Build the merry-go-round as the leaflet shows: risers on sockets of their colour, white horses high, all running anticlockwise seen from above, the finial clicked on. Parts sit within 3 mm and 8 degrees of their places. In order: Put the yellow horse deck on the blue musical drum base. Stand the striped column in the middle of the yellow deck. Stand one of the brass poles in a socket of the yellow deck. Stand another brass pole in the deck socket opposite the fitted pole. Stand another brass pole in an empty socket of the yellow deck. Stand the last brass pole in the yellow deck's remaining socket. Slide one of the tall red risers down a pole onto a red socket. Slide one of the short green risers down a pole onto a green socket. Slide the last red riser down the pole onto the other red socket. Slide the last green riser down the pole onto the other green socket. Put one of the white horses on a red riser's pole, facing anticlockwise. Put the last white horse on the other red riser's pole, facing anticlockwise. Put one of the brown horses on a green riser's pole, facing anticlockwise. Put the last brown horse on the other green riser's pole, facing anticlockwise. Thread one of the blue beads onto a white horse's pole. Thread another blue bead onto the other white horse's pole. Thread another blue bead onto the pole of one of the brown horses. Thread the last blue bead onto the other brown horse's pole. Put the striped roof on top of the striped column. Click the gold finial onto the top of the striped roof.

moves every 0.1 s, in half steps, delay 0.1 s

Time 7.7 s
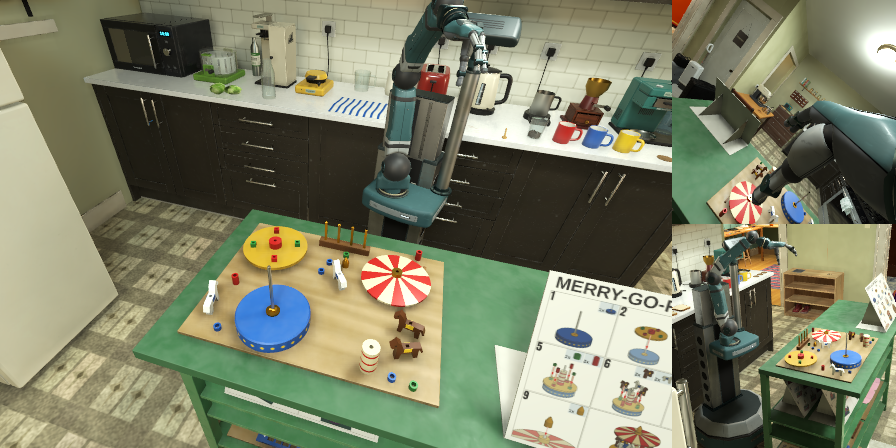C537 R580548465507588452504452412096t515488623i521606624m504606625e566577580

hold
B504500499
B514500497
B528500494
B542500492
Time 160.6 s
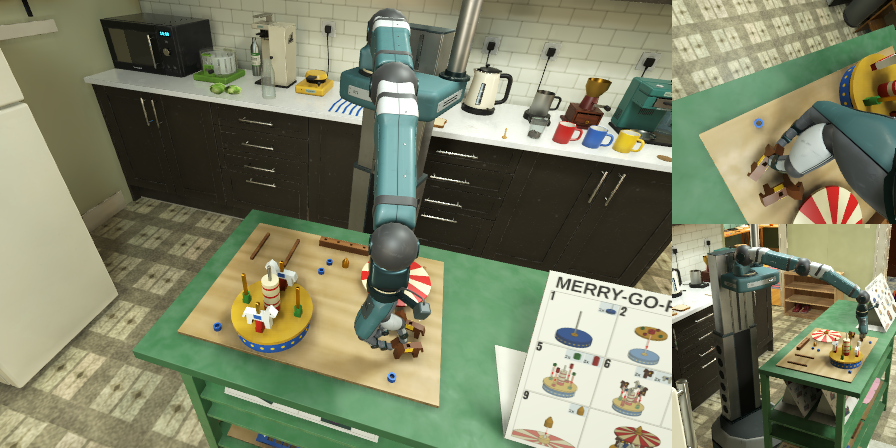C537 R534645350560580507421560491007t515530624i516559626m506544568e530549433

R496474502500508500500
R491446506500520500500m500500497
R480416511498538499500
R470402518500554500500m500501498
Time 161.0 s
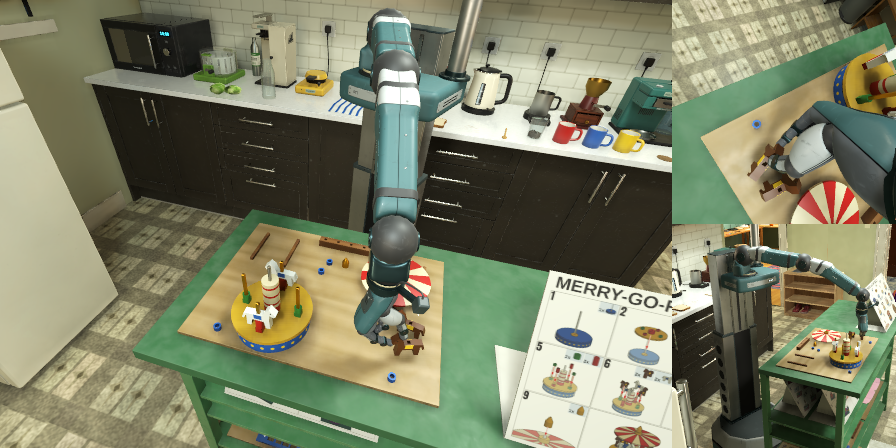C537 R533640350560580503420560496007t515530624i516559626m506544565e530541432

R464394521500564500500
R458398522500566500500
R449404528500570500500
R442412535500574500500
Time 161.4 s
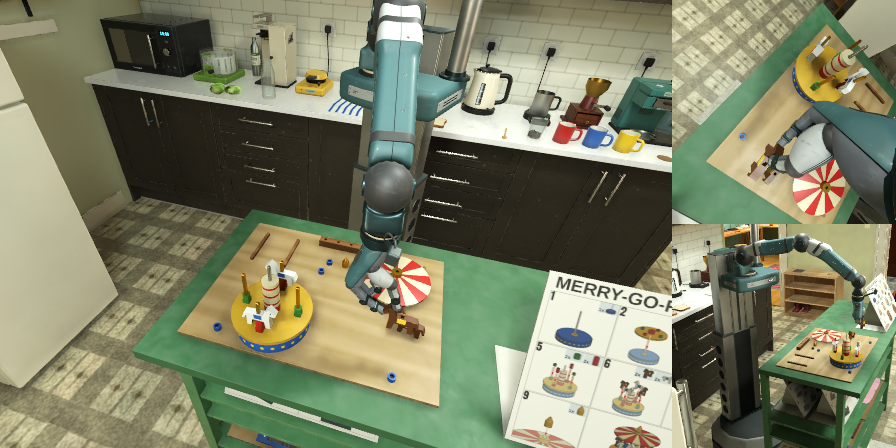C537 R526620353556580477425560528008t515530624i516559626m506545564e527514435

R430426542501576498500
R422438546501576498500
R416450549501576498500
R416462549501578498500
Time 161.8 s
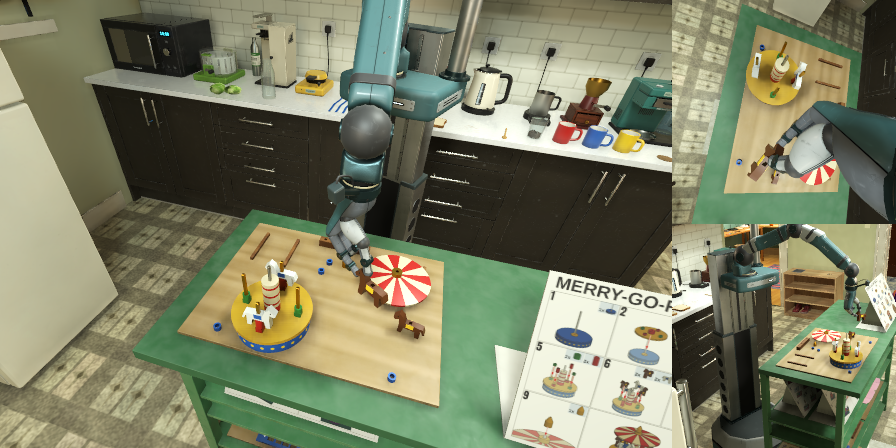C537 R512604360537579451450561561008t515530624i516559626m506545564e522496443

R422484546501578498500
R431506540498576499500
R450538531498568499500
R469558520501554498500
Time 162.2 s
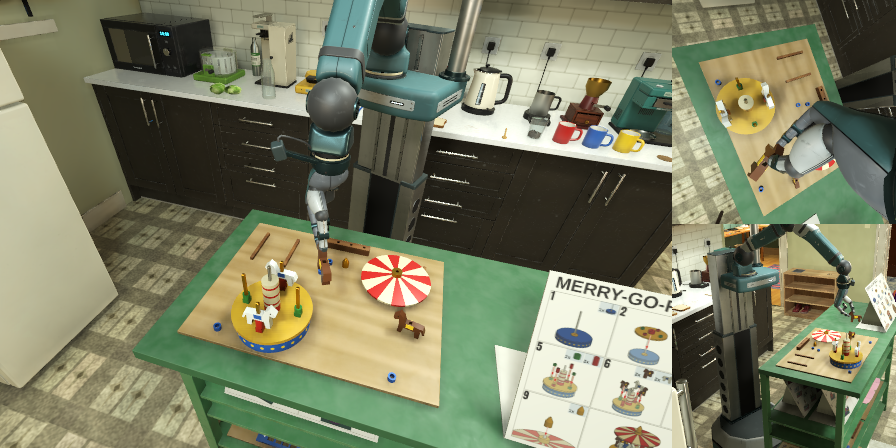C537 R495600369507578438489562578008t515530624i516559626m506545564e517489448

R486546510501532498500
R496520502
hold
R501498503
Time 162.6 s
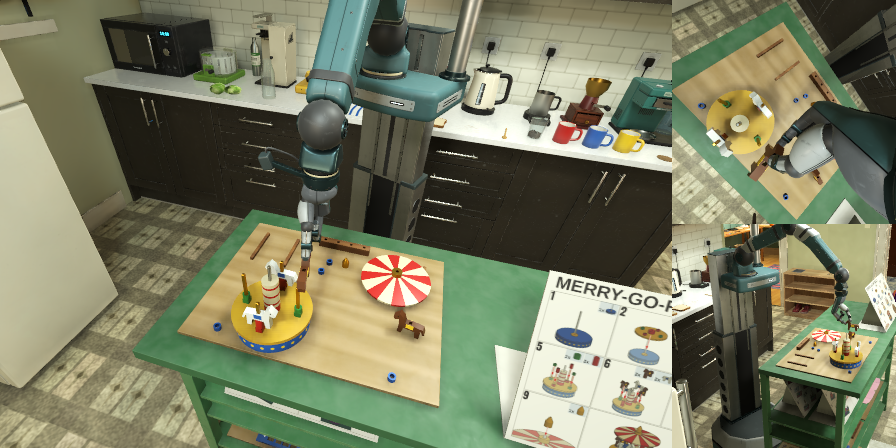C537 R490609371492578439510562578008t515530624i516559626m506545564e515493446

Rt502514496m500500499
hold
R495514504500500500500
R486536510500502500500
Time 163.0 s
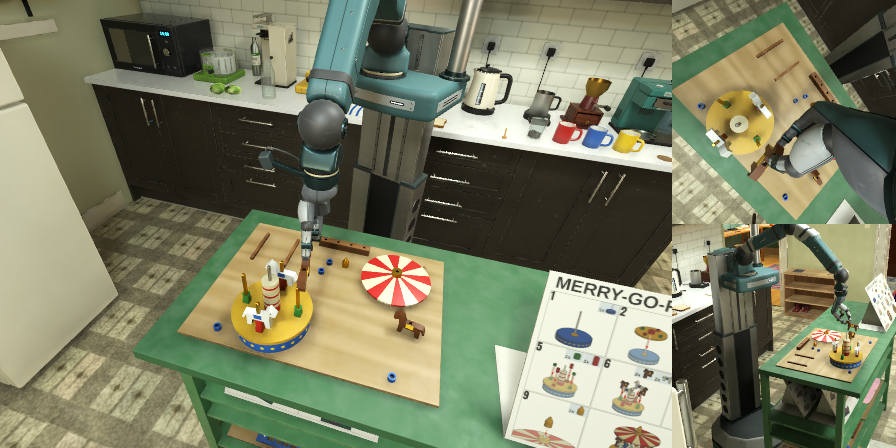C537 R490608371492578438510562578008t515530624i516559626m506545563e515493447

R481546514500504500500
R483538510
R491524506497502501500
R498516503
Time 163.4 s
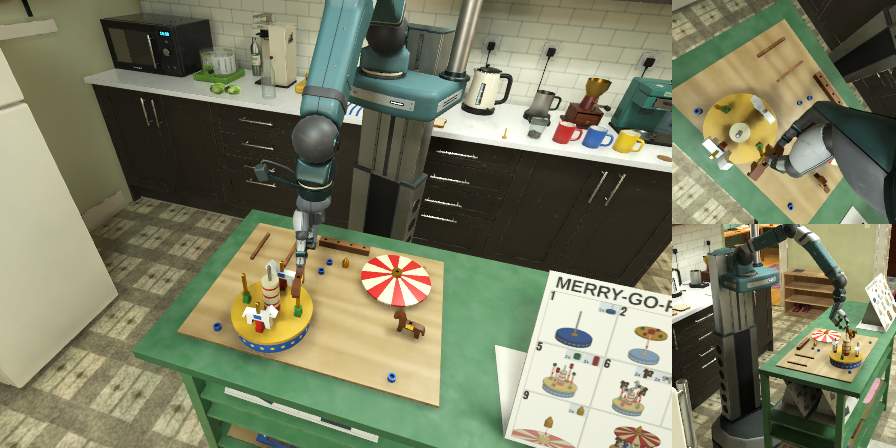C537 R487616373491578439511562578008t516530624i516559626m506545563e512497445

R502512501
R501512498
R501512498
R500512500
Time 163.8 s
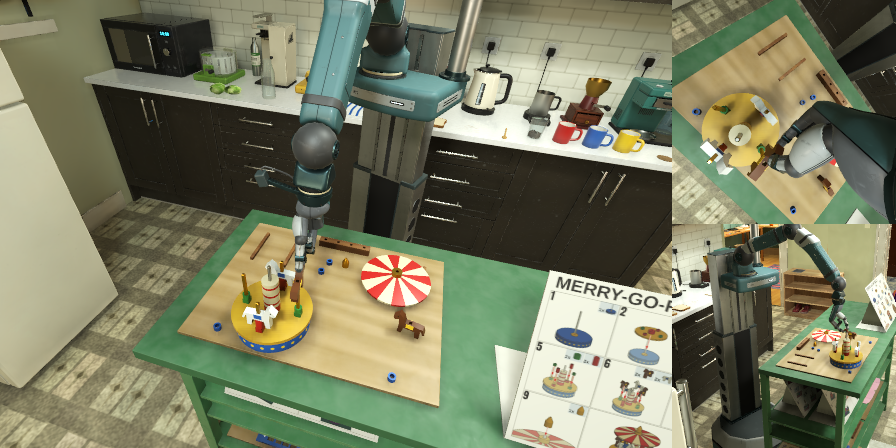C537 R487619374490578438511563577008t516530624i516559626m506545563e512499444

R500508500
hold
hold
hold
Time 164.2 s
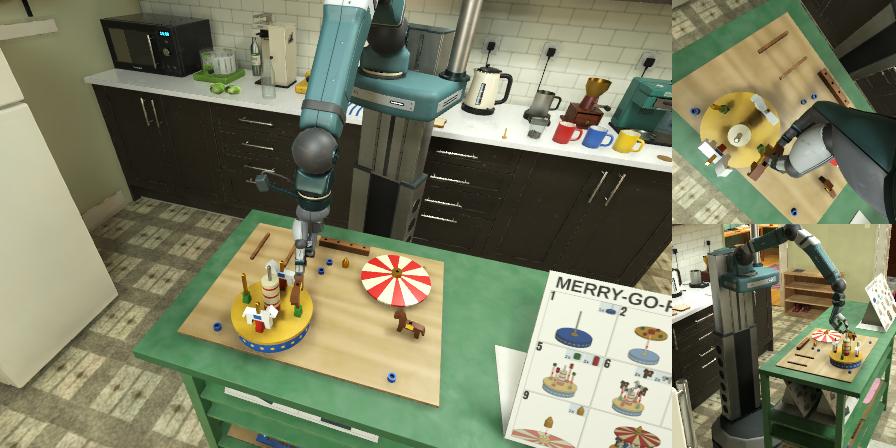C537 R487621373490578438511563577008t516530624i516559626m506545563e512500444

R499512502
R499528502
R500544500
R501552498
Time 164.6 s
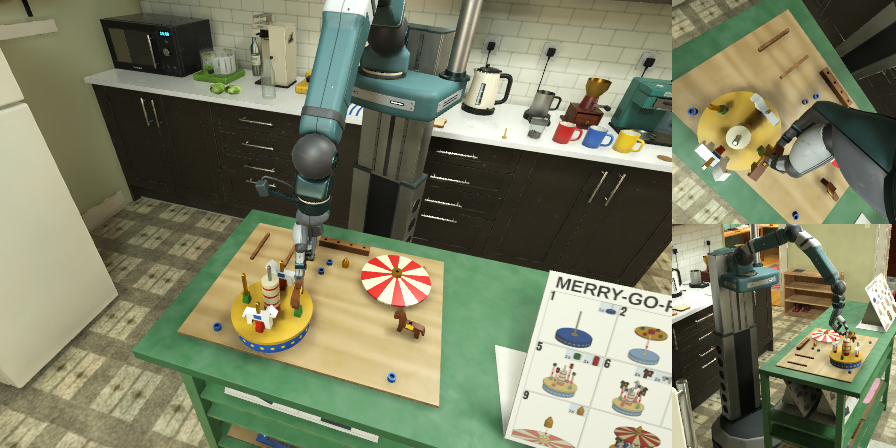C537 R487624374490578438511563577008t516530624i516559626m506545563e512502443

R502548501
R501534503
R499518502500500500500
hold
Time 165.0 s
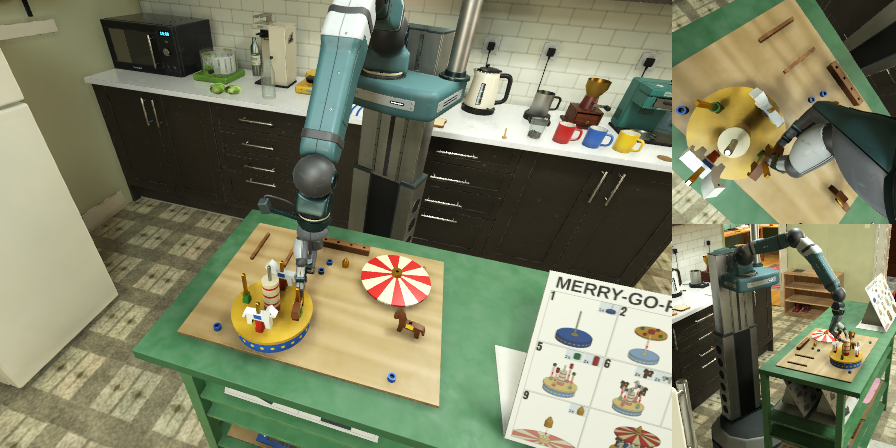C537 R487633374490578438511563577008t516530624i516559626m506545563e511508440

hold
hold
Rt501507498i501493498
Rt499500500i500499500
Rt500498500i500502500
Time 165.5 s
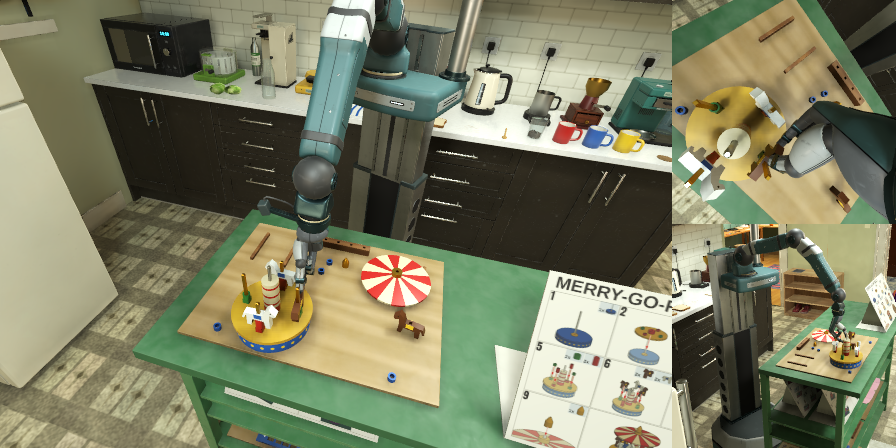C537 R487633374490578438511563577008t516529624i516560626m506545563e511509440

Rt500496500i500504500
Rt501496500i500505500
Rt500497500
Rt500501500i499504500m500499505
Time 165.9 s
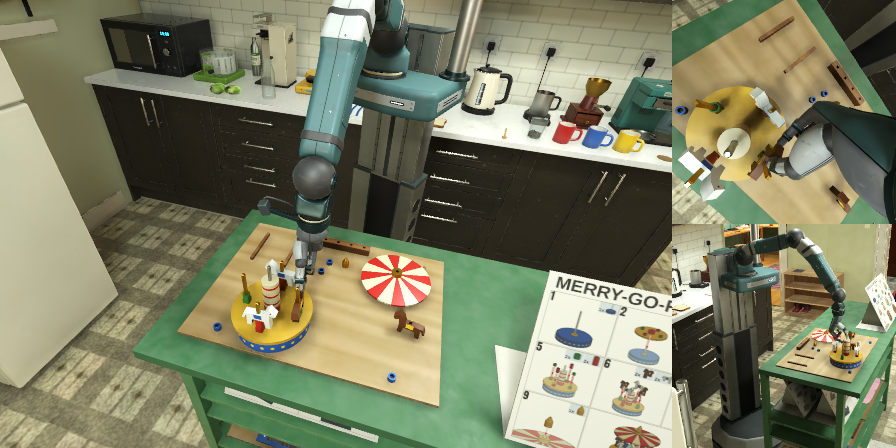C537 R487633374490578438511563577015t516525624i516564626m506545563e511509440

Rm500499504
R503488509m500499508
R504466527m500500505
R520448535500486500500
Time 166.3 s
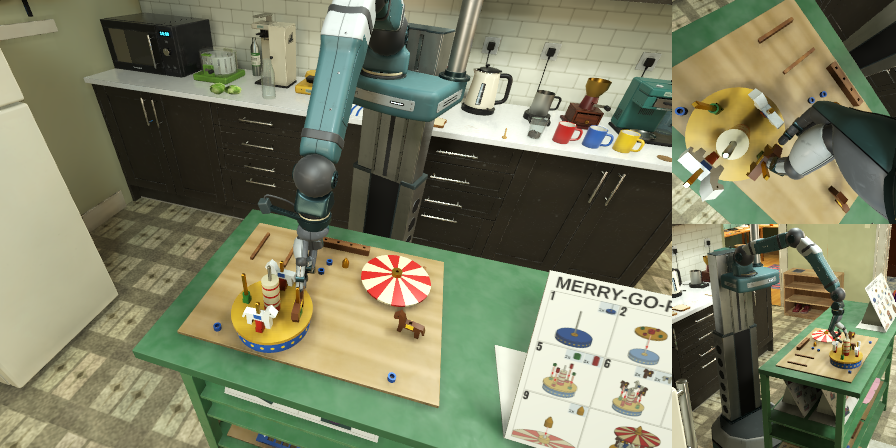C537 R487632375490578438511563577014t516527624i515568626m506544569e511508440

R546440532502458501500m500500502
R572450515504434501500m500500502
R585468496504422501500m500500502
R593492481503418499500m500500502
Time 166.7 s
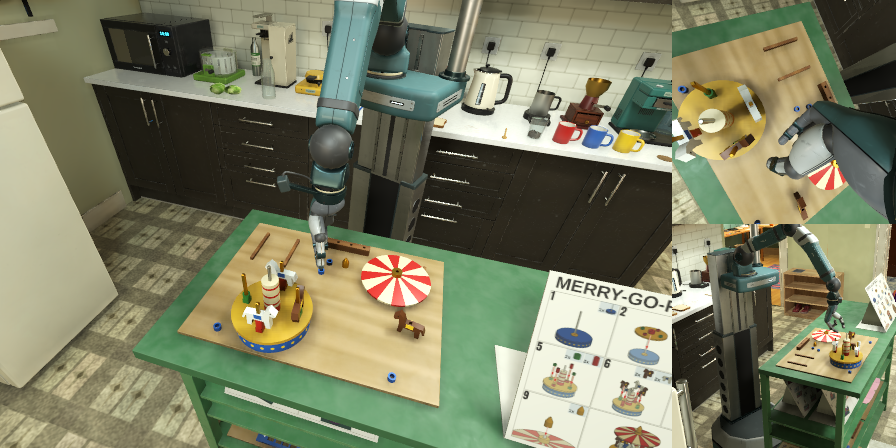C537 R499621380510579439486562577014t516527624i515568626m507544572e515495445

R593514474502418501500m500500502
R591534470502422501500
R590552467502424501500
R584562466502432501500
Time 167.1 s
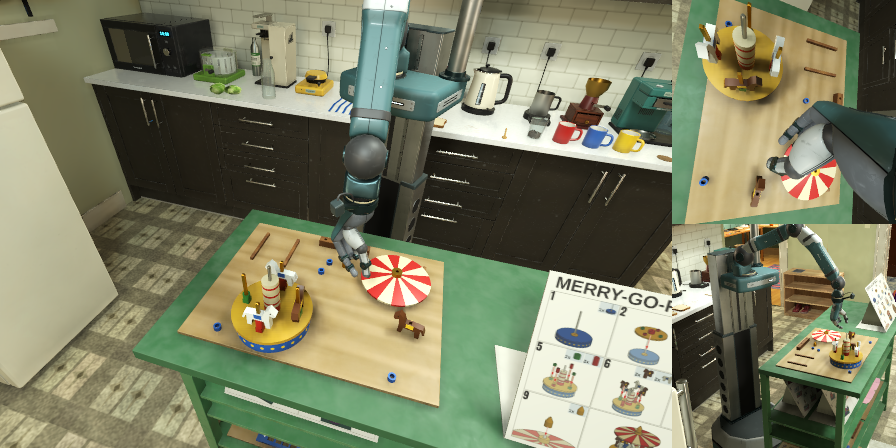C537 R519625375541580455446561558014t516527624i515568626m507543574e523497442

R574566466500444500500
R551554475500464500500
R525528488500484500500
hold
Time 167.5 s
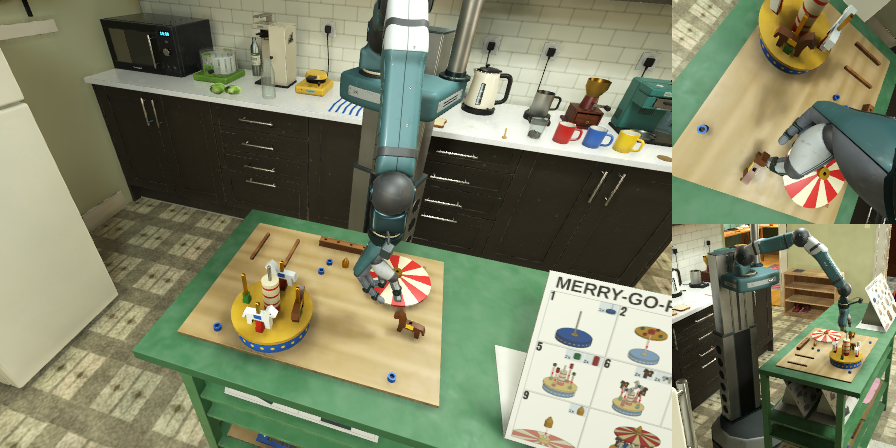C537 R533637370553580473429560537014t516527624i515568626m507544574e530511436

hold
hold
hold
R503506499500498500500t499495500i500504499
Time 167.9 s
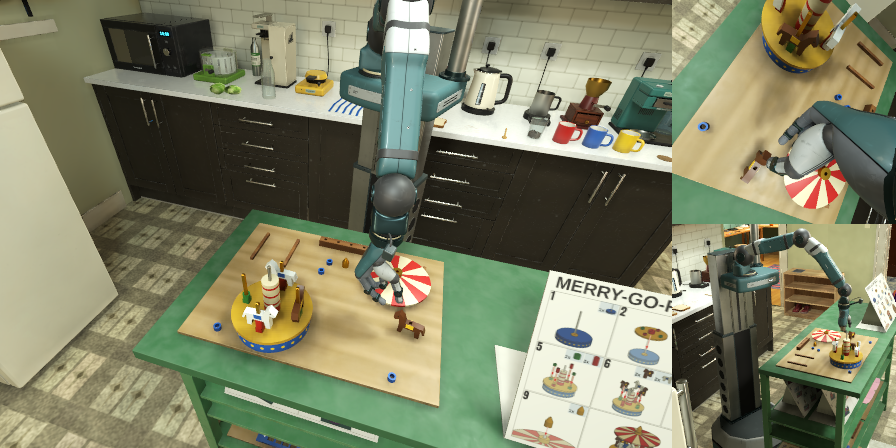C537 R533637370553580473429560537014t516527624i515568626m507544574e530512436

R507512497
R515524493500496500500
R521532490t500498500i500502500
R524534490500496500500
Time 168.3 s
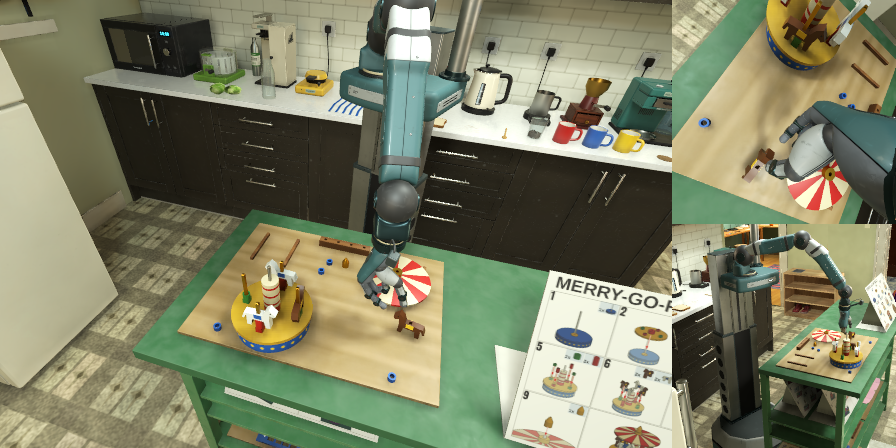C537 R535640369554580474428560535020t515522624i515571625m507544574e531514435

R520528492
R511518495
R504506498498498499500
hold
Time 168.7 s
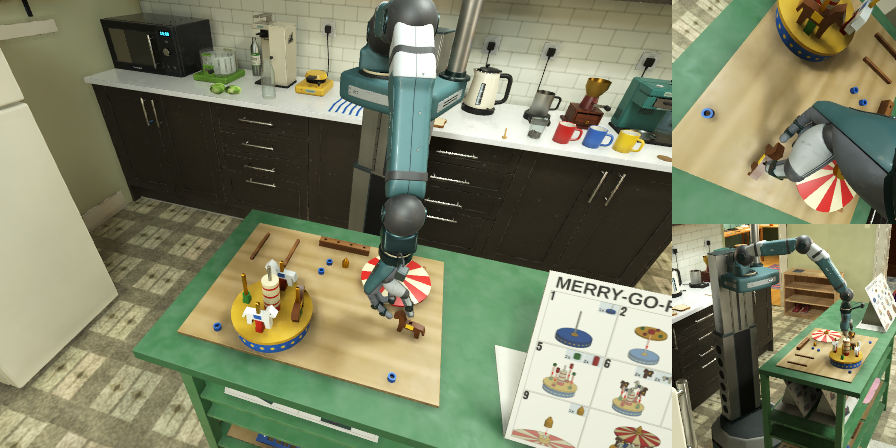C537 R538645367554580475428560534021t515522624i515572625m507544574e533520433

hold
Rt500506500i500496500
hold
Ri500496500
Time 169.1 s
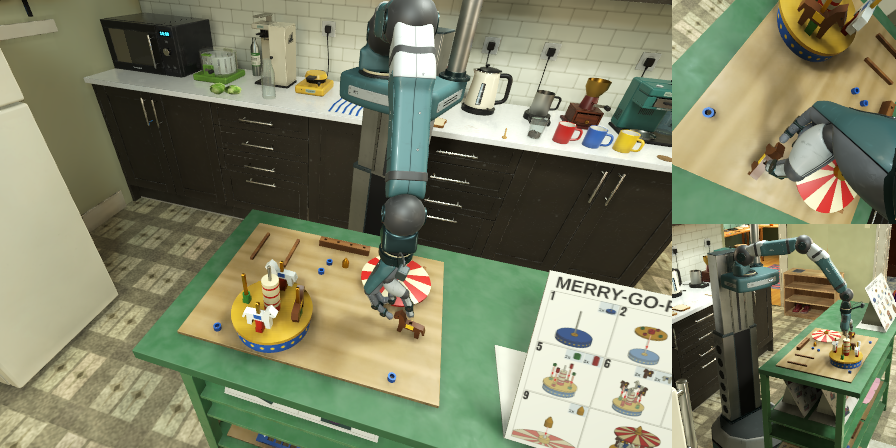C537 R538645367555580475427560533016t515526624i515569625m507544574e533520433

R499500502500500500500t500504500i500496500
Rt500504500i500496500
Rt500504500i500496500
Rt500504500i500496500
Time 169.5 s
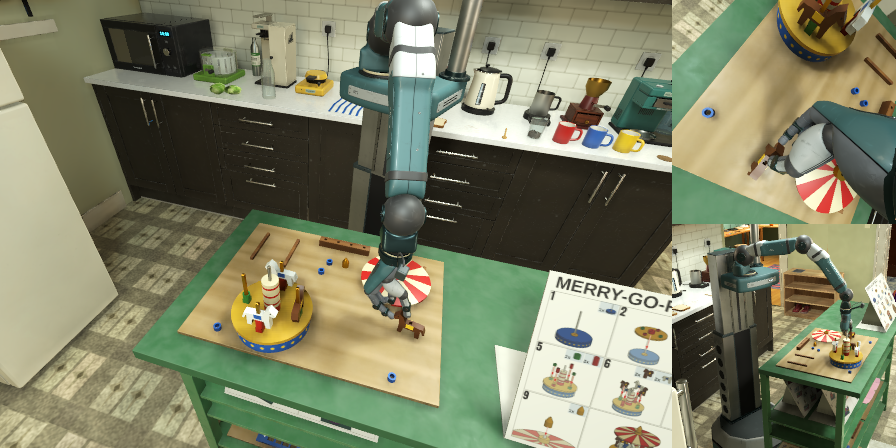C537 R538645367555580475427560533010t515530624i515565625m507544574e533520433

Rt500504500i500496500
Rt500501500i500499500
R500500500t501505498i501495498m500500499
Rt501510497i501491497m500500497
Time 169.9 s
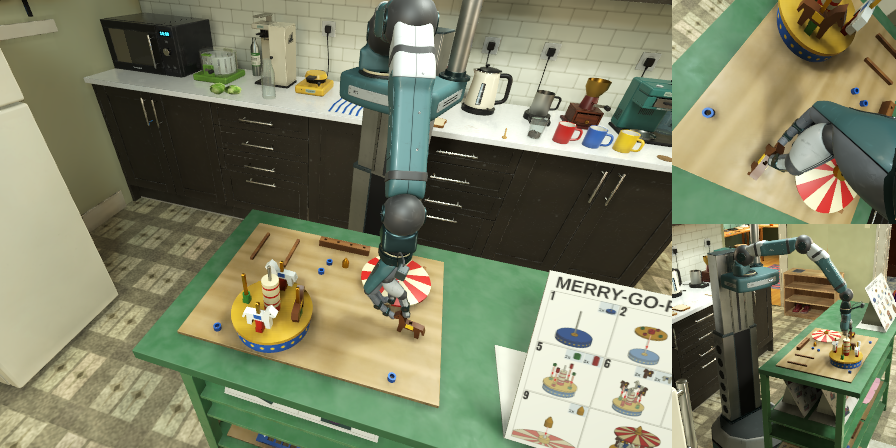C537 R538645367555580475427560533008t515531625i515564626m507544574e533520433

Rt501513496i502488496
Rm500500497
Rm500500497
Rt501512496m500500497
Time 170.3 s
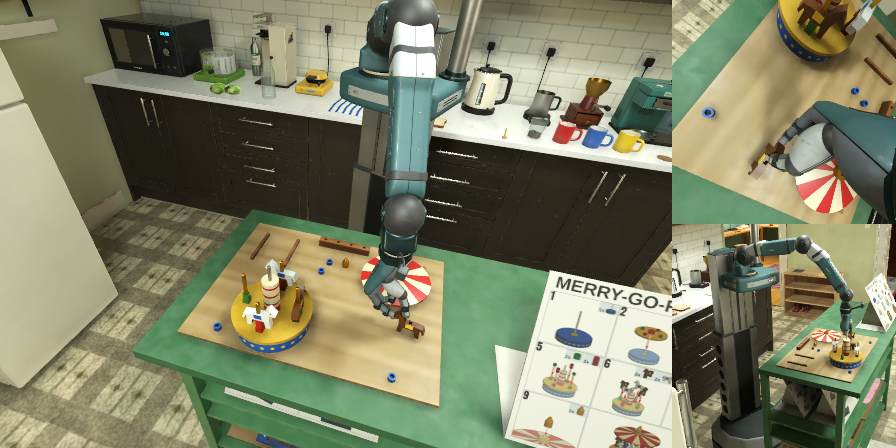C537 R538645367555580475427560533006t515532624i516562625m507544571e533520433

Rm500500497
Rm500500497
R500496500500502500500
R496478502500508500500m500500497
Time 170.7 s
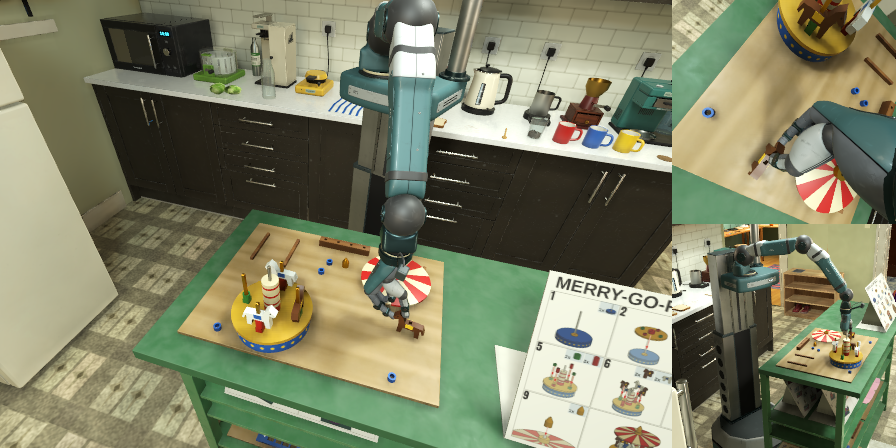C537 R538645367555580475427560533006t515533624i516562625m507544567e533520433

R491458506500516500500
R480444515500538500500m500500497
R471446524500558500500
R462466530500568500500
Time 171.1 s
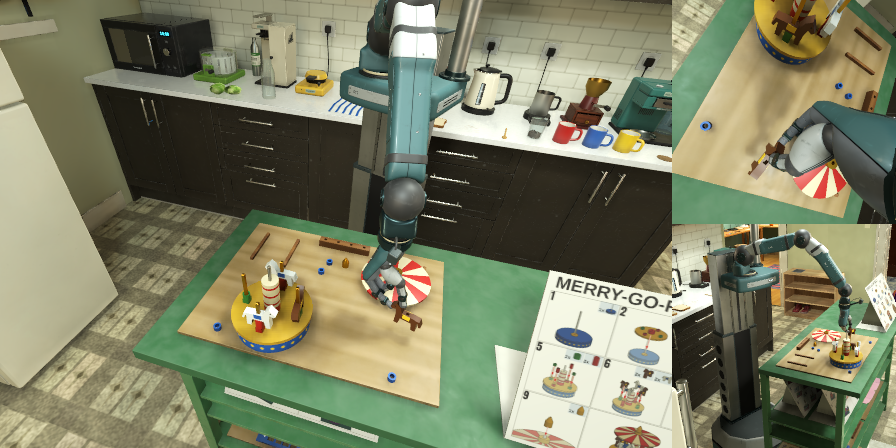C537 R535637369549580465435560546006t515533624i516562625m507544564e533513435

R457492531500570500500
R456516533500570500500
R461528529500570500500m500501499
R474534521500566500500
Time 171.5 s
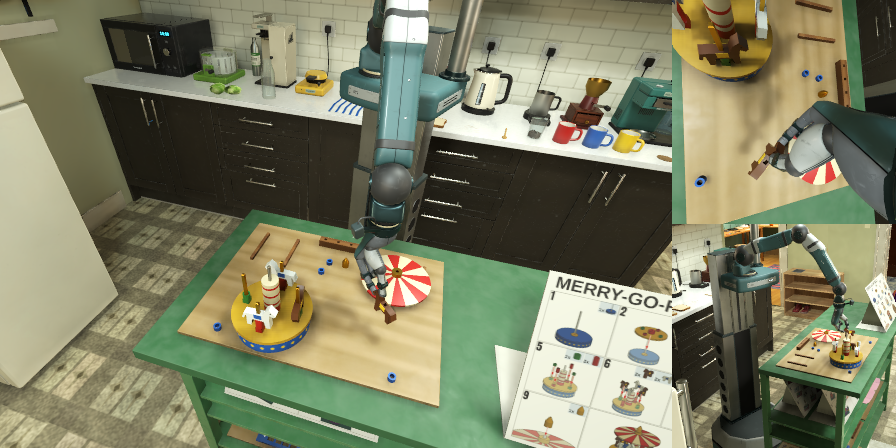C537 R526636375526579445465561571006t515533624i516562625m507544563e530506438

R487532513500560500500
R495522507500538500500
hold
hold
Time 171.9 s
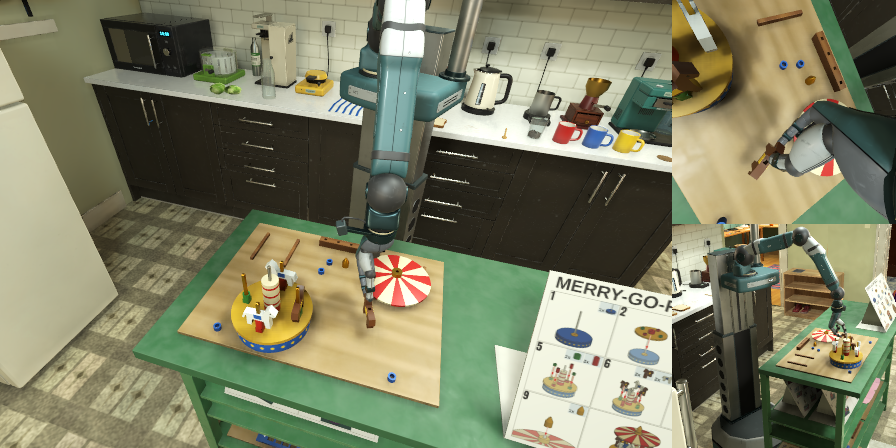C537 R523641377506579439492561579006t515533624i516562625m507545562e529509436

hold
hold
R500508500
R500516500
R500520500
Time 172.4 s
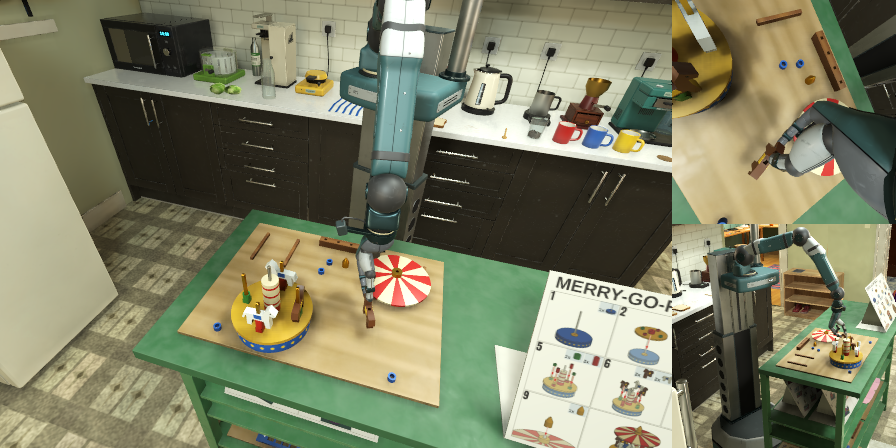C537 R523642377506579439491561579006t515533624i516562625m507545562e529510436

R500518500
hold
hold
hold
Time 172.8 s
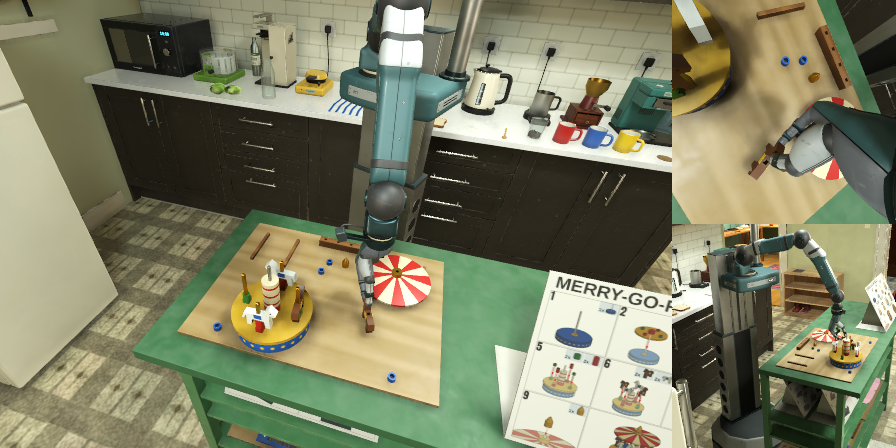C537 R523645377506579439491561579006t515533624i516562625m507545562e529513435

R500500500
Rt501509498i501491498
Rt500503499i500497499
Rt500499500i500501500
Rt500497500i500503500
Rt500495500i500505500
